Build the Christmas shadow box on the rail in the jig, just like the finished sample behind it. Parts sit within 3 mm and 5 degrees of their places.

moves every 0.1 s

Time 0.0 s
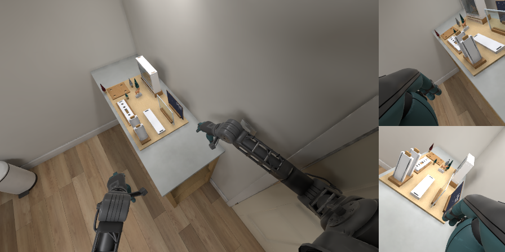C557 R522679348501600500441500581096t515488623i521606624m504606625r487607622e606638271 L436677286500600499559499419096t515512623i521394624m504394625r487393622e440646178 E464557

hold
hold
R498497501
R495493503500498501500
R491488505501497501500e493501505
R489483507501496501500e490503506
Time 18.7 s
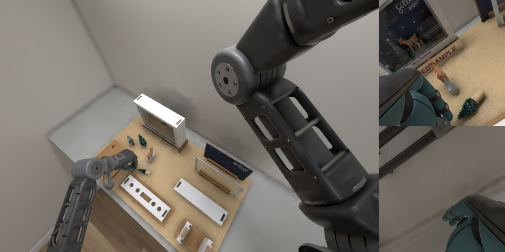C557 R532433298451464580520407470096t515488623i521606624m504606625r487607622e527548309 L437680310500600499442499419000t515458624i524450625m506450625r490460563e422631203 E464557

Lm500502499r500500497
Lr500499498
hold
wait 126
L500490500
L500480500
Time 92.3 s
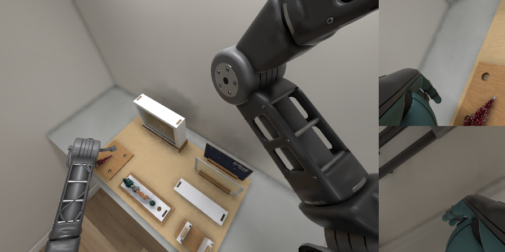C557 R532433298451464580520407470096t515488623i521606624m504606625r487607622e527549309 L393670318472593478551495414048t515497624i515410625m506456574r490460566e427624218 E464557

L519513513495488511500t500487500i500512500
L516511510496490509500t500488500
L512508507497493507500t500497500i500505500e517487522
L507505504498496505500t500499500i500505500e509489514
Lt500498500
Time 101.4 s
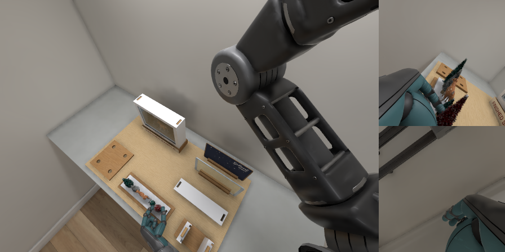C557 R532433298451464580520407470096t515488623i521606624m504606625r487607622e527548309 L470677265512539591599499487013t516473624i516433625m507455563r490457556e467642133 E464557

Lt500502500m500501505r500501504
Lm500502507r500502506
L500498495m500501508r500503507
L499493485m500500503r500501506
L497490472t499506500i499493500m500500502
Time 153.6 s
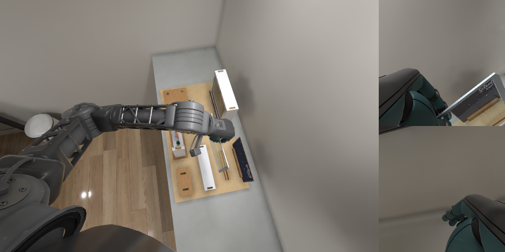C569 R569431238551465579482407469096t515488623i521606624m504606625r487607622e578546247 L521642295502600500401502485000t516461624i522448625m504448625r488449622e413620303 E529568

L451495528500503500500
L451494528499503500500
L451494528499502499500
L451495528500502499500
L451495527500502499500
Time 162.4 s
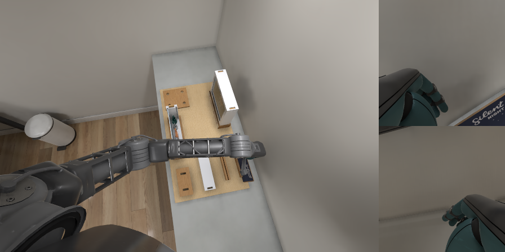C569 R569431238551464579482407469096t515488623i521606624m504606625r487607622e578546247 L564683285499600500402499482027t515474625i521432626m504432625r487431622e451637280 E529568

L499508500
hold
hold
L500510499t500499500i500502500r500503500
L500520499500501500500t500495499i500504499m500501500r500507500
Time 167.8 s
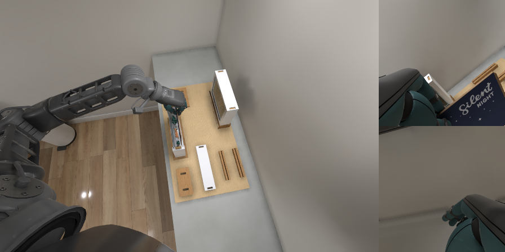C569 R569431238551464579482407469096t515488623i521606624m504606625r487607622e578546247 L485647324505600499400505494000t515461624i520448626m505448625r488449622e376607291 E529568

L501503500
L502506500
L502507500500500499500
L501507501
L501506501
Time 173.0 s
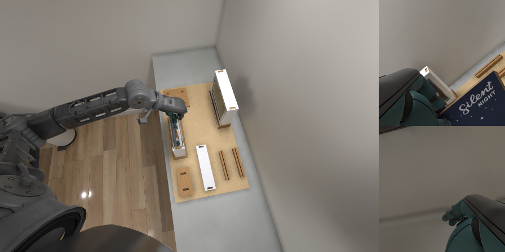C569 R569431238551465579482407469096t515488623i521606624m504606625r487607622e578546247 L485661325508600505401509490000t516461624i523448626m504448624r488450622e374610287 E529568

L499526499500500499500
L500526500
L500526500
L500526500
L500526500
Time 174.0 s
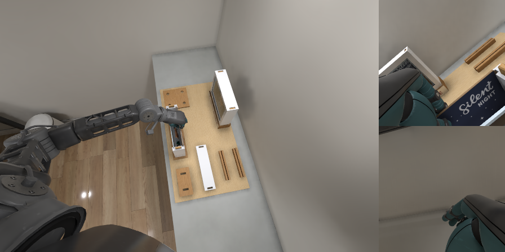C569 R569431238551464579482407469096t515488623i521606624m504606625r487607622e578546247 L485689324509599505401509490000t516461624i523448626m504448624r488450622e379620282 E529568

L500510500
hold
hold
hold
L500500500500500500500
hold
hold
hold
L500500500
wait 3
Lt500489496i498508497m500502499r500502499
Lt500497499i499502499m500501500r500501500
Lt500501500i500499500m500499500r500499500
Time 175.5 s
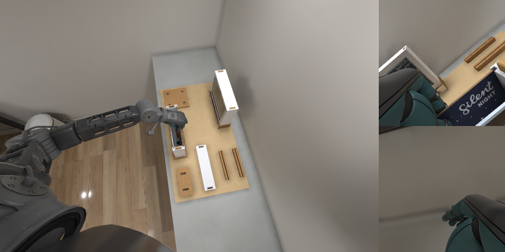C569 R569431238551464579482407469096t515488623i521606624m504606625r487607622e578546247 L485689325509599506401510490000t516462624i522448626m504448624r488450622e380621282 E529568

Lt500503500i501497500m500496500r500496500
Lt500505500i501494500m500494500r500493500
Lt499509499i500487499m500491500r500491499
Lt499506500i499491500m500493501r500491500
Lt499502500i498495500m500495501r500493500
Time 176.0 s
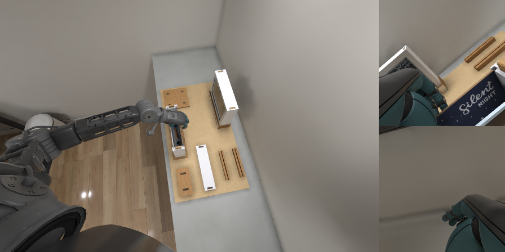C569 R569431238551464579482407469096t515488623i521606624m504606625r487607622e578546247 L485690325509599506401510490018t515471624i523436626m504439625r488439622e380621282 E529568

L500497500t500505500i498494500m500492500r500490500
L498488499t500516500i499483500m500483500r500481500
L497476498t500528500i500472500m500471500r500475500
L497462499i500477500
L501455496r500486499
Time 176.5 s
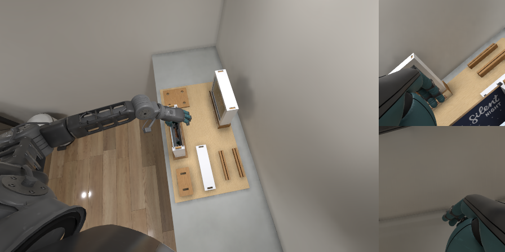C569 R569431238551464579482407469096t515488623i521606624m504606625r487607622e578546247 L484677324509599506401510490071t515496624i521410626m504410625r488412622e377617283 E529568

L510460486499499501500
L519474474498499502500r500496500
L526493465498499502500
L528508461499498502500
L529516459499498502500
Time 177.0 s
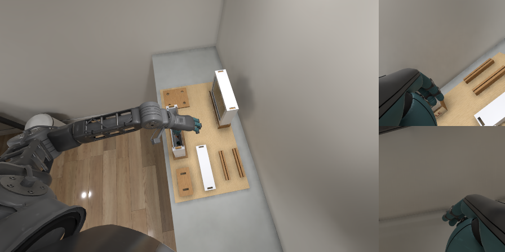C569 R569431238551464579482407469096t515488623i521606624m504606625r487607622e578546247 L496671308506600504401506487076t515499624i521408626m504408625r488407622e381621282 E529568

L529518459498498502500
L529518460498498502500
L529518460499498502500
L528520461499499502500
L527524462498499502500
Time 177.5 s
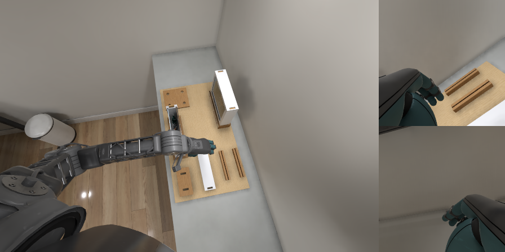C569 R569431238551464579482407469096t515488623i521606624m504606625r487607622e578546247 L511681286501600501401501484076t515499624i521408626m504408625r488407622e395636273 E529568

L524531467499499502500
L520538472499499501500
L514544480499499501500
L508547488
L504545494
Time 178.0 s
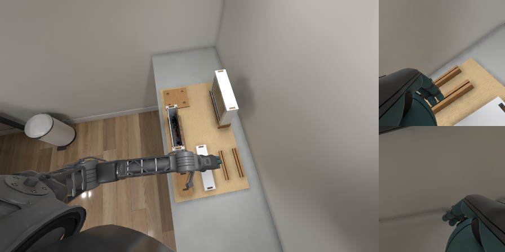C569 R569431238551464579482407469096t515488623i521606624m504606625r487607622e578546247 L518703274499600499402499483076t515499624i521408626m504408625r488407622e406644263 E529568

L501540498
L500531500
L500521501
L500510500
hold
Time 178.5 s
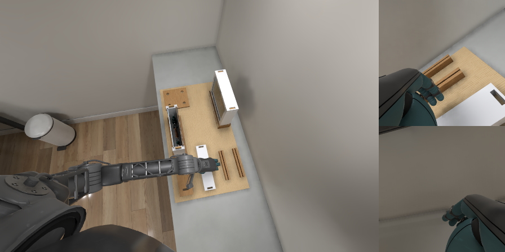C569 R569431238551464579482407469096t515488623i521606624m504606625r487607622e578546247 L519715274499600499402499483076t515499624i521408626m504408625r488407622e408645261 E529568

hold
hold
L500512500t500498500i500499500r500503500
L499523499501499500500t500494501i500502500m500502500r500505500
L499525498t500495500i500504500m500505500r500504500
L500520499r500503500
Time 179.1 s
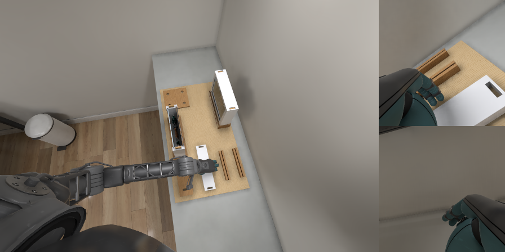C569 R569431238551465579482407469096t515488623i521606624m504606625r487607622e578546247 L518723273499600500402499482070t515495625i521409626m504410625r488411622e410646259 E529568

L500511501t500501500i500499500m499500500
Lt500493500i500503500m500502500
L498503500t500486500i500506500m500503500r500505500
Lt500482499i500510500m500506500
Li500509500r500505500
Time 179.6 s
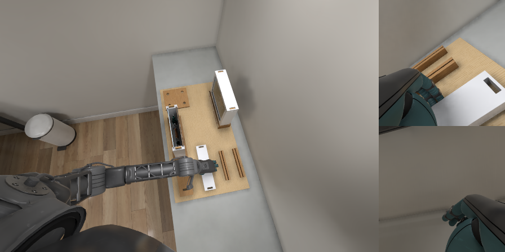C569 R569431238551464579482407469096t515488623i521606624m504606625r487607622e578546247 L519725274499600500402499482057t515487625i521415626m504415625r488416622e411647259 E529568

Lt501485498i500509499m500506499r500505500
Lt501486498i500510499m500507499r500503500
Lt501485498
hold
L498496499t500484498
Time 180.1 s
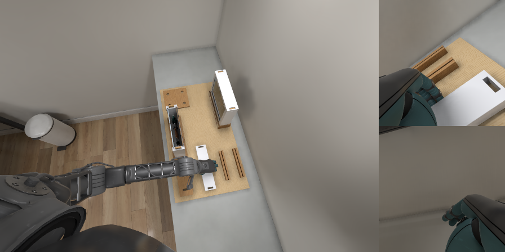C569 R569431238551464579482407469096t515488623i521606624m504606625r487607622e578546247 L519725274499600500402499482053t516486624i521418625m504417625r488417622e411647259 E529568

L498483499
L500465500
L501451501
L500446500
L499445500
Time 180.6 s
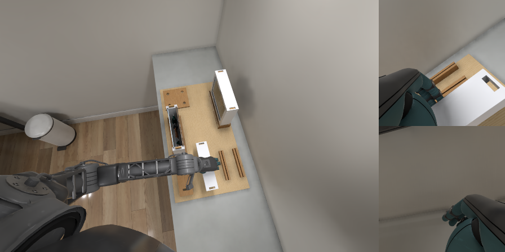C569 R569431238551464579482407469096t515488623i521606624m504606625r487607622e578546247 L518703274499600500402499482053t516486624i521418625m504417625r488417622e406645260 E529568

L498445502
L494446507
L487452515
L478461525
L470472532
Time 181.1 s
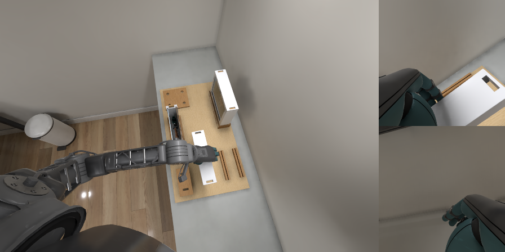C569 R569431238551464579482407469096t515488623i521606624m504606625r487607622e578546247 L511678282499600500402500482053t516486624i521418625m504417625r488417622e400641268 E529568

L466484537
L464492539
L463495541
L463496541
L463497540
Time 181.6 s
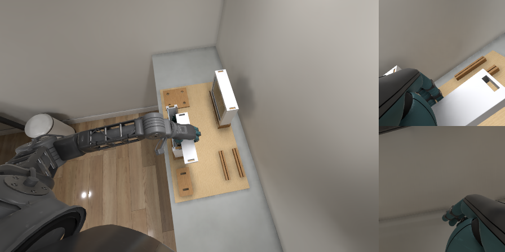C569 R569431238551465579482407469096t515488623i521606624m504606625r487607622e578546247 L494674301500600500402500482053t516486624i521418625m504417625r488417622e383627277 E529568

L465497538500501501500
L467497536
L476501528
L485509515
L494511506
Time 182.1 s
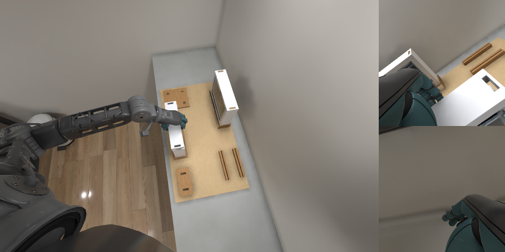C569 R569431238551464579482407469096t515488623i521606624m504606625r487607622e578546247 L479675317499600500402499483053t516486624i521418625m504417625r488417622e373614282 E529568

hold
hold
hold
L501502500502500500500
L501503500503500500500
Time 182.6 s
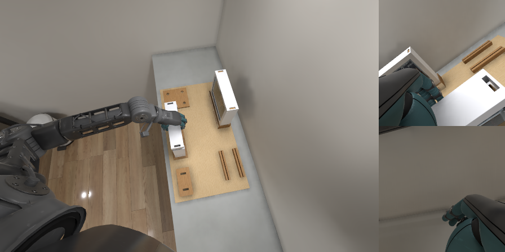C569 R569431238551464579482407469096t515488623i521606624m504606625r487607622e578546247 L479677318499600502402499483053t516486624i521418625m504417625r488417622e373615281 E529568

L501503499503500500500
L501502500
L501501500501500500500
hold
L500500500
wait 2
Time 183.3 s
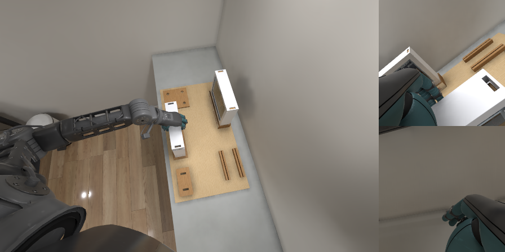C569 R569431238551464579482407469096t515488623i521606624m504606625r487607622e578546247 L479678318499600504402500483053t516486624i521418625m504417625r488417622e373616280 E529568

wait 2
Lt499484498i499508500r500502499
L500501501
L500502501
L500504500
L500505500
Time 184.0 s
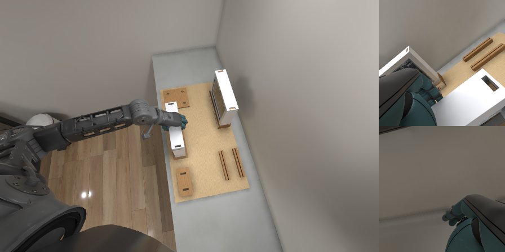C569 R569431238551464579482407469096t515488623i521606624m504606625r487607622e578546247 L479679318499600504402500483053t515486624i521418626m504417625r488417621e374616280 E529568

L500504500
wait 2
L500500500
L499502500
L499505500
L500506500
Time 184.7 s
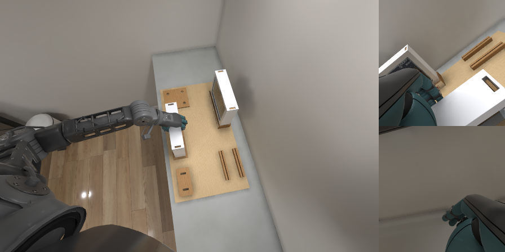C569 R569431238551464579482407469096t515488623i521606624m504606625r487607622e578546247 L479681318499600504402499483053t515486624i521417626m504417625r488417621e374617280 E529568

L500505500499500500500
L500503500
hold
L500500500
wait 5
Lt500485498
Lt500493499i500504500m500503500r500501500
Lt500501500i500499500m500499500r500499500
Lt500502500i500497500m500498500r500497500
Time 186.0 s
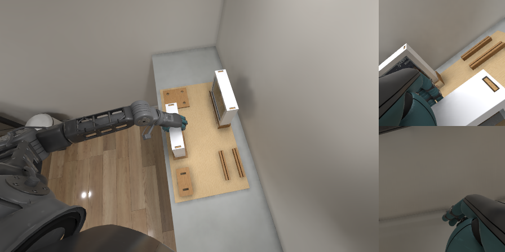C569 R569431238551464579482407469096t515488623i521606624m504606625r487607622e578546247 L479682318499600503402499483055t515487624i521417626m504417625r487417621e374617280 E529568

Lt500504500i500495500m500495500r500495500
Lt500510500i500492500m500491500r500492500
Li500495500m500494500r500495500
Lt500506500m500498500
Lt500503500i500499500m500499500r500499500
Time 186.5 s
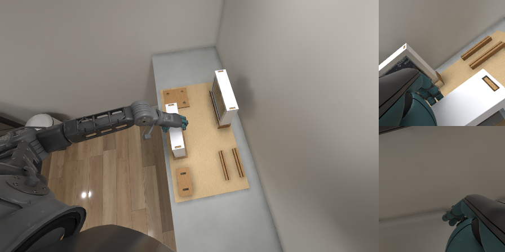C569 R569431238551464579482407469096t515488623i521606624m504606625r487607622e578546247 L479682318499600503402499483072t515497625i521409626m504409625r487409621e374617280 E529568

L500493499t500509500i500491500m500492500r500491500
L499484499t500509500
L489477498r500493500
L475475495
L465476493
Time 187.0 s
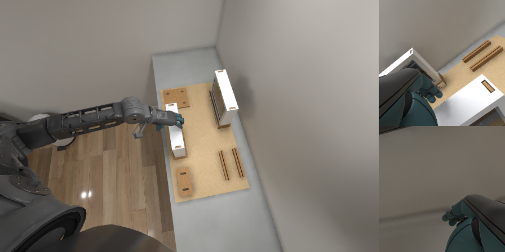C569 R569431238551465579482407469096t515488623i521606624m504606625r487607622e578546247 L472672316499600504402499483090t515506624i521400626m504401625r487400621e368609281 E529568

L463477493
L466480494
L472483495
L479487495e506417522
L483489496
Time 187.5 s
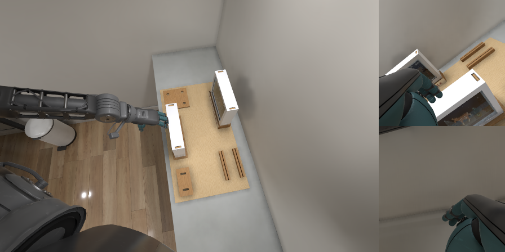C569 R569431238551464579482407469096t515488623i521606624m504606625r487607622e578547247 L457663314499600504402500483090t515506624i521400626m504401625r487400621e361567289 E529568

L487492498
L493496499
hold
hold
hold
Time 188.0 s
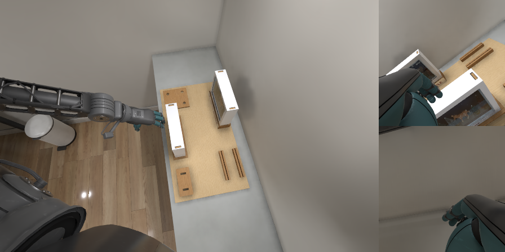C569 R569431238551464579482407469096t515488623i521606624m504606625r487607622e578547247 L455661313499600504402500483090t515506624i521400626m504401625r487400621e364556290 E529568

hold
hold
hold
hold
hold
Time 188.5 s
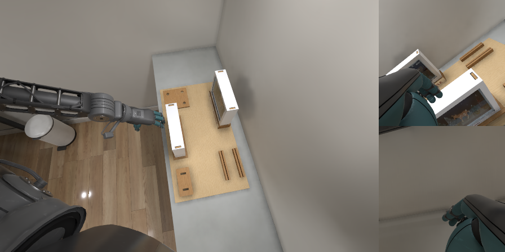C569 R569431238551464579482407469096t515488623i521606624m504606625r487607622e578547247 L455661313499600504402499483090t515506624i521400626m504401625r487400621e364556290 E529568

done
